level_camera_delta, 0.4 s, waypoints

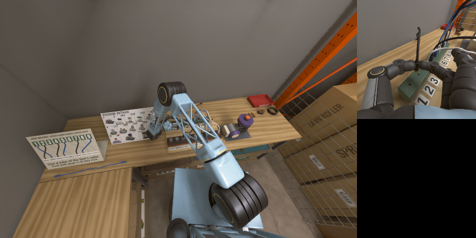R -20 885 671, 68 20 71, 72 1 -69, 6, tips 0 -15 157, 30 94 176, 0 14 161, -30 93 177. Base. Head 3 53. Camera 998, 0 80 60, 100 0 0

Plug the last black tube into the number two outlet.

R510506499500502500494t500508495i500498501m500488494r500499501 B500500500
